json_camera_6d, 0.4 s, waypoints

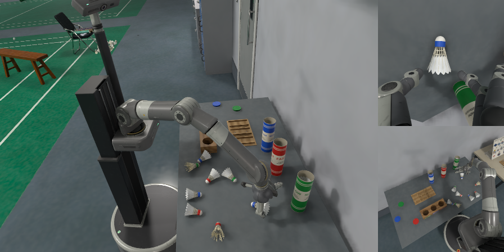R 378 382 1229, 33 69 64, 51 -70 50, 83, tips 0 -55 176, 30 123 158, 0 51 178, -30 125 157. Base. Camera 1133, -9 -80 -59
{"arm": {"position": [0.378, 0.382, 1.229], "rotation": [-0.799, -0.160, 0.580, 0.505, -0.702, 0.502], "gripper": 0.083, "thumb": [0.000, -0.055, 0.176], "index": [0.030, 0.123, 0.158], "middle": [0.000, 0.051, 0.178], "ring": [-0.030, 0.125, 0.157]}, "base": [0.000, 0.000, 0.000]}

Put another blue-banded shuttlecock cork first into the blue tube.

{"arm": {"position": [0.381, 0.401, 1.243], "rotation": [-0.795, -0.167, 0.584, 0.513, -0.698, 0.499], "gripper": 0.048, "thumb": [0.000, -0.037, 0.176], "index": [0.030, 0.125, 0.158], "middle": [0.000, 0.032, 0.178], "ring": [-0.030, 0.125, 0.156]}, "base": [0.000, 0.000, 0.000]}
